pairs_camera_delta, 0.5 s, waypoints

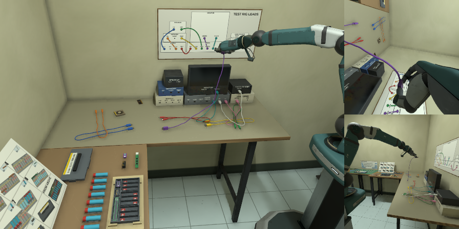R 276 -344 1343, -11 6 99, -99 -11 -11, 7, tips 17 32 107, 18 62 108, 7 45 63. Base. Camera 1633, 2 -86 -51

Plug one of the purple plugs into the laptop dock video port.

position x=-1 y=+0 z=+0 rotation rx=+0.0 ry=+0.2 rz=+0.0 grip=-7 thumb thumb_x=+1 thumb_y=+17 thumb_z=-9 index index_x=+4 index_y=-17 index_z=-10 middle middle_x=+0 middle_y=+0 middle_z=+1 | base forward=-34 left=+0 turn_left=+0.0
